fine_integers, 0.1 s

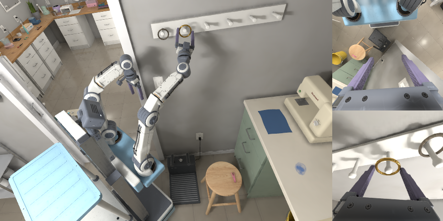R 838 -99 1553, 74 54 39, -66 66 34, 73. L 506 41 1255, 0 0 -100, 0 100 0, 80. Camera 61 -775 2035, 43 54 -73, 68 -72 -13
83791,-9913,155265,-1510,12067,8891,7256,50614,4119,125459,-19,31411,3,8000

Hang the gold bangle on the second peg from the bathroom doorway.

85719,-7973,153947,-1511,12053,8886,6257,50612,4121,125461,-18,31413,0,8000
